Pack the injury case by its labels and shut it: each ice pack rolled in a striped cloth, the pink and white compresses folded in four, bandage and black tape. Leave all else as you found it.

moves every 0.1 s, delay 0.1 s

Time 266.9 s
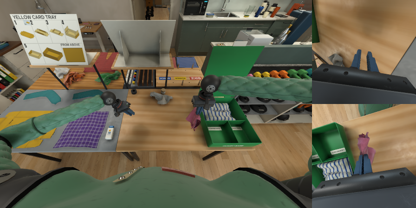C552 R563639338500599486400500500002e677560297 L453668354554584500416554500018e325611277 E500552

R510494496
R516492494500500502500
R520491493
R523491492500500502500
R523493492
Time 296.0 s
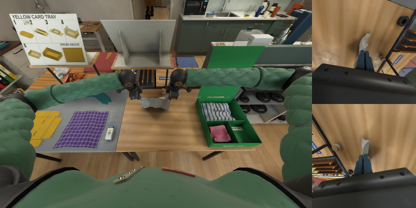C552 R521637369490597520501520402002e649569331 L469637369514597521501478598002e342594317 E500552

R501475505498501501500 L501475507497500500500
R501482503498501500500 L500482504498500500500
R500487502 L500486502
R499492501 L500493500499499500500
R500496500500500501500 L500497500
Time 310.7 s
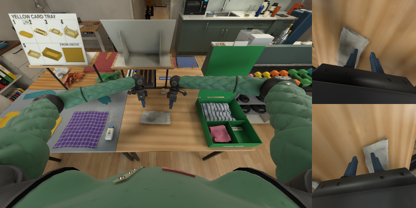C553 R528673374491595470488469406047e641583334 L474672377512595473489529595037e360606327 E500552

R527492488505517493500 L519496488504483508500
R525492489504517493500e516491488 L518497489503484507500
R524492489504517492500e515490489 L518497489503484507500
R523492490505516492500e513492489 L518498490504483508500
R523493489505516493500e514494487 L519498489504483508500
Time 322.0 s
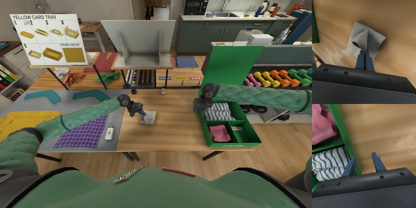C552 R574660355499600500400499500046e678570292 L474681362558582500418558500003e339625289 E500552

L496505499500500493500
L495505499500500492500
L496503500501500494500
hold
L499499500500499499500
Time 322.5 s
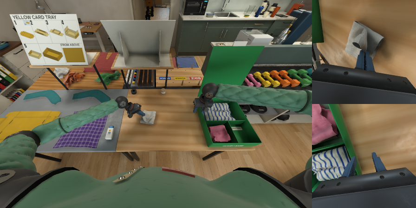C552 R574660355499600500400499500046e678570292 L473683362565576500424565500003e338626285 E500552

hold
L500499499
hold
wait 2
L500499498
hold
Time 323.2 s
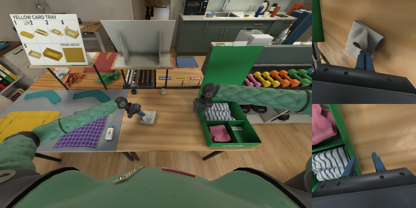C552 R574660355499600500400499500046e678570292 L473684362566575500425566500003e338626285 E500552

hold
hold
L500499499500501500517
hold
hold
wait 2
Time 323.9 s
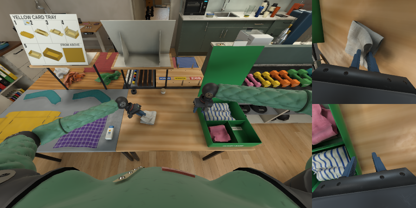C552 R574660355499600500400499500046e678570292 L473684362566576500424566500020e338626285 E500552

hold
L497497499
L493495499
L488494499
L483495499
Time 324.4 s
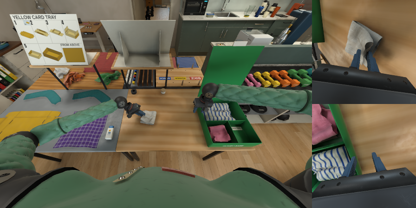C552 R574660355499600500400499500046e678570292 L471683362566575500425566500020e337625285 E500552

L480494499500500501500
L480492499500500503500
L481490500500500505500
L482488500500500505500
L484486499500500505500
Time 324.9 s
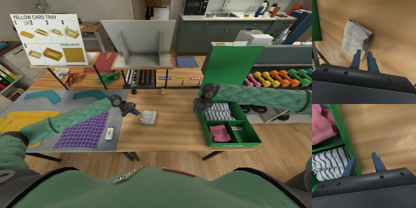C552 R574660355500600500400500500046e678570292 L462679362562579500421562500020e332619282 E500552

L484485499500500505500e493486505
L486485499500500505500
L489485499500500504500
L492487499500500503500
L495491499500500503500
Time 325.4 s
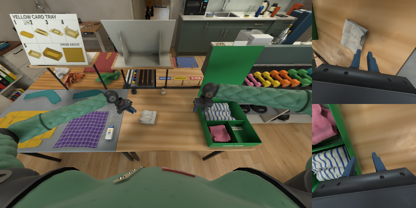C552 R574660355500600500400500500046e678570292 L455672362555583500417555500020e327612282 E500552

L497494499
hold
hold
hold
R490499499
R479499499500501500500
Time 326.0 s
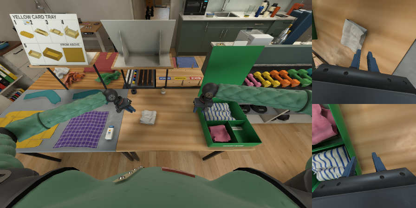C552 R574660355500600500400500500046e678570292 L454670362553585500415553500020e327610283 E500552

R467500500500502500500
R460500501500503500500e477511536
R457501501e474512538
R457501501500502500500e472514537
R456503500500503501500e472515535
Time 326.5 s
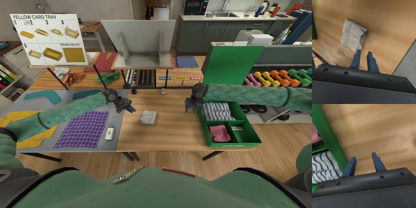C552 R558661356500600500400500503046e670575306 L454670362553585500415553500020e327610283 E500552

R456503500501503501500e469515535
R457504499501502501500e468515533
R459504500500502501500
R458504500500503501500
R458505500500503501500
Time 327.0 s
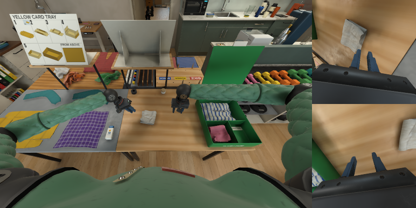C552 R533663356498600500400498508046e651585325 L454670362553585500415553500020e327610282 E500552

R459506500500503501500e464515527
R458507501500503500500e462515527
R460508501501504500500e463517523
R460510500501504501500e463518520
R461514500500504501500e463518518
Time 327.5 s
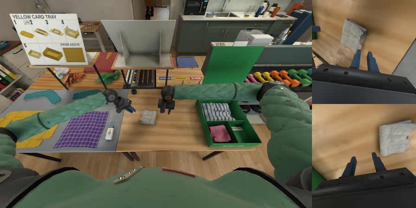C552 R510668357498600500401498515046e632593338 L454670362553585500415553500020e327610282 E500552

R463516500500503501500e464518516
R470519501501502501500e469518511
R478521501501501501500e476517506
R486518500
R493513500
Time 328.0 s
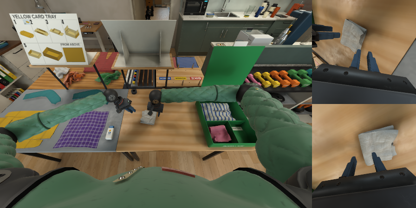C552 R495677357497600500402497519046e620600342 L454670362553585500415553500020e328610282 E500552

R497507500
hold
hold
hold
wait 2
R503498499
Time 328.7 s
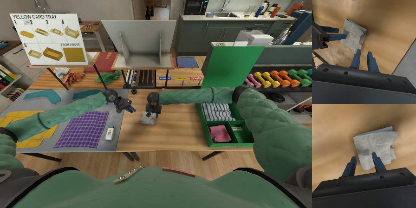C552 R493681358497600501402497519046e617603343 L454671362553585500415553500020e328610282 E500552

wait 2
R501499499
hold
R501500499500500500505
R501502499
R501506499
